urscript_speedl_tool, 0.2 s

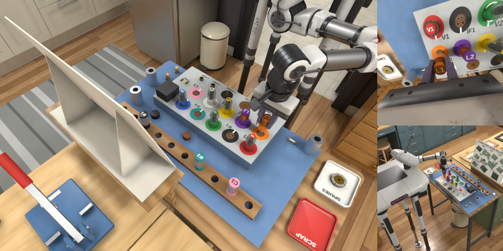R 229 587 449, 0 100 1, -75 -1 66, 25. Base. Camera 1572, 0 80 59, 100 0 0

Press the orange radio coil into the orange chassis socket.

speedl(in_tool([0.001, 0.000, 0.019, 0.00, 0.00, 0.00]), a=5)
rq_move(255)
set_base([0.000, 0.000, 0.00])
